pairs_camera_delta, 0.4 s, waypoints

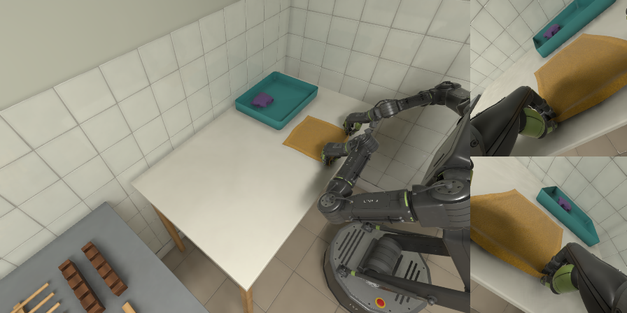R 572 -120 1271, 2 63 77, -78 -47 40, 0, tips 15 36 125, 20 51 126, 4 50 125, -12 47 121, -28 49 109. L 433 15 1162, 2 63 78, 79 47 -40, 2, tips 15 -33 126, 22 -51 126, 4 -50 126, -13 -47 122, -27 -49 110. Base. Camera 1722, -6 -66 -75

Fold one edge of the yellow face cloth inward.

R: position x=+8 y=+3 z=-5 rotation rx=-0.2 ry=+0.2 rz=-0.1 thumb thumb_x=+3 thumb_y=+26 thumb_z=-11 index index_x=-1 index_y=-13 index_z=-6 middle middle_x=+1 middle_y=-6 middle_z=-3 ring ring_x=+0 ring_y=+0 ring_z=+0 little little_x=+0 little_y=+0 little_z=+0 | L: position x=+8 y=+5 z=-6 rotation rx=-0.3 ry=+0.1 rz=+0.0 grip=-2 thumb thumb_x=+3 thumb_y=-29 thumb_z=-11 index index_x=-2 index_y=+13 index_z=-6 middle middle_x=+0 middle_y=+5 middle_z=-4 ring ring_x=+0 ring_y=+0 ring_z=+0 little little_x=+0 little_y=+0 little_z=+0 | base forward=+0 left=+0 turn_left=+0.0
